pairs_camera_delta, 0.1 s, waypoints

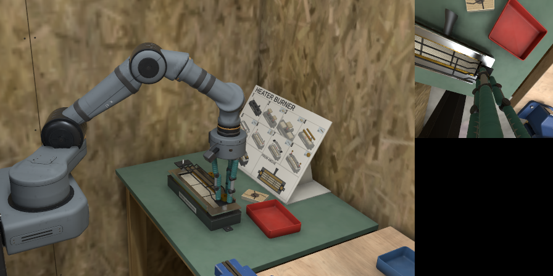R 52 166 1425, -3 91 40, 99 -2 11, 24. Base. Camera 826, 3 -92 -40

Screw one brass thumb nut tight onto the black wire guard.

position x=+1 y=-1 z=+0 rotation rx=-1.0 ry=+28.7 rz=+12.7 grip=-9 | base forward=+0 left=+0 turn_left=+0.0
